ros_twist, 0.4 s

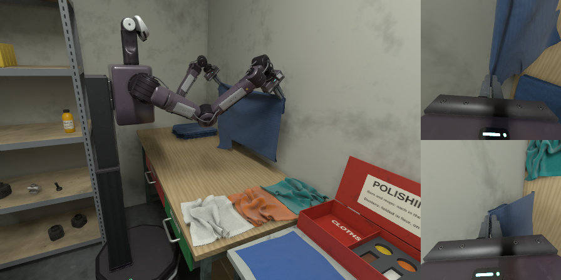R 711 -338 1287, 70 0 -71, -71 1 -70, 4. L 713 299 1288, 70 0 -71, -71 1 -70, 3. Base. Camera -101 -1163 1441, 43 84 -34, 89 -45 3

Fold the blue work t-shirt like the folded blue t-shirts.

right_twist: {linear: {x: 0.082, y: -0.001, z: 0.110}, angular: {x: -0.01, y: -0.22, z: 0.00}}
right_gripper: {position: 0.000}
left_twist: {linear: {x: 0.082, y: -0.001, z: 0.108}, angular: {x: 0.00, y: -0.22, z: 0.00}}
left_gripper: {position: 0.000}
cmd_vel: {linear: {x: 0.000, y: 0.000}, angular: {z: 0.000}}
